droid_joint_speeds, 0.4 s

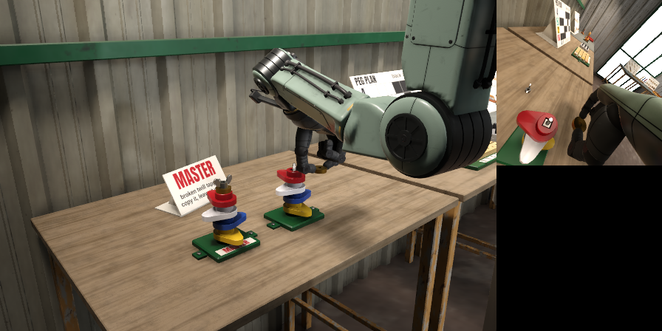R joints -4 -3 108 -39 -102 81, 460 -102 129, 0 -2 -100, 6 -100 2, 13, tips 23 35 128, 24 79 130, 8 54 76, -13 52 67. Torso joints 820. Base. Camera -238 414 427, 86 -42 -31, -44 -90 -3

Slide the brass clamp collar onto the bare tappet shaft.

[-0.09, -0.01, 0.12, 0.01, 0.02, -0.20, 1.00, 0.000, 0.000, 0.000, 0.000, 0.000, 0.000, 0.000, 0.000, 0.000, 0.000, 0.000, 0.000, 0.000, 0.000, 0.000, 0.000]
